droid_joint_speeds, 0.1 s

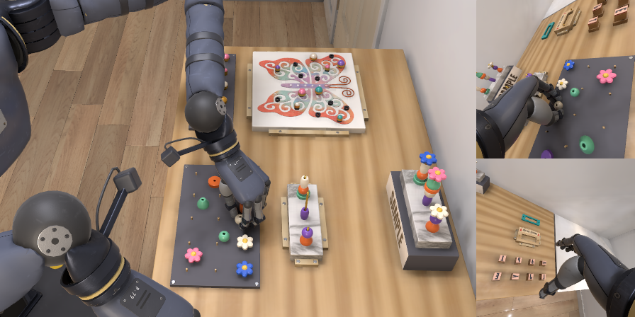R joints 96 45 -75 102 -113 87 -125, 588 -186 243, 0 0 -100, 100 0 0, 96, tips 15 -12 123, 21 106 124, 4 106 125, -13 107 122, -28 104 102. L joints 95 54 -115 117 48 -47 62, 516 180 16, 0 0 -100, -93 35 0, 16, tips 15 -30 125, 24 -60 126, 7 -61 126, -10 -40 66, -22 -39 59. Torso joints 620. Camera 782 -426 890, -28 62 -73, 91 41 0

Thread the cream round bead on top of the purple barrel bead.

[0.00, 0.00, 0.00, 0.00, 0.00, 0.00, 0.00, 0.00, 0.000, 0.000, 0.000, 0.000, 0.000, 0.000, 0.000, 0.000, 0.000, 0.000, 0.000, 0.000, 0.000, 0.000, 0.000, 0.02, 0.00, 0.01, 0.00, 0.03, -0.01, -0.02, 1.00, -0.001, -0.032, -0.008, -0.008, 0.020, 0.002, 0.000, -0.039, -0.008, 0.000, 0.000, 0.000, 0.000, 0.000, 0.000, 0.000]
